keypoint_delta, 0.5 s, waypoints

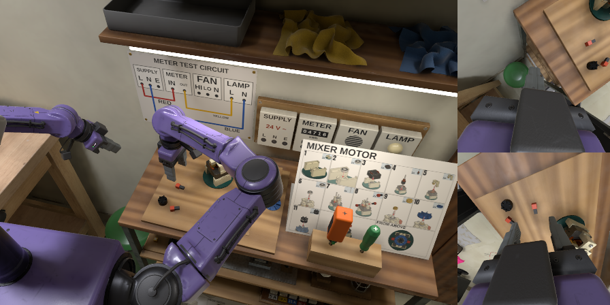R -161 831 673, -1 100 -1, 41 1 91, 58. L -373 820 756, 45 84 29, 53 0 -85, 0. Base. Camera 947, 0 74 67, 100 0 0

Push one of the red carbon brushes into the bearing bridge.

R483564509507501498499500502 L501500500 B500500500
